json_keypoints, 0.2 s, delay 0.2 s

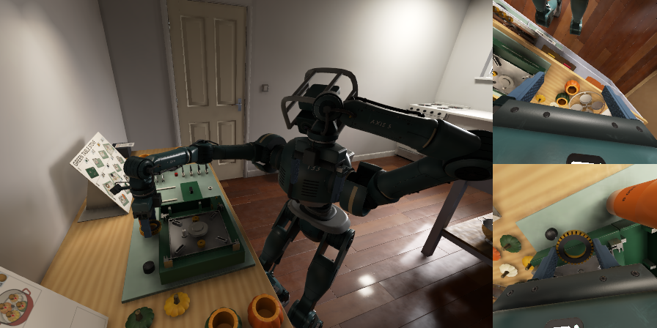R 619 -203 130, 0 1 -100, -53 -85 -1, 65. L 309 171 327, 0 0 -100, 0 100 0, 110. Base. Camera 777 419 618, -62 -67 -42, -74 67 2
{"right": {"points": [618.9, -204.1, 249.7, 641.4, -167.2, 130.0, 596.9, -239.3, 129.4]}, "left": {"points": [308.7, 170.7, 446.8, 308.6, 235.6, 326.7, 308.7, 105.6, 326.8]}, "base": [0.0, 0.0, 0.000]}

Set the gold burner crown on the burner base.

{"right": {"points": [548.8, -161.4, 273.3, 564.8, -127.0, 153.4, 531.9, -194.1, 153.1]}, "left": {"points": [308.6, 170.9, 446.8, 308.5, 235.8, 326.7, 308.6, 105.8, 326.9]}}
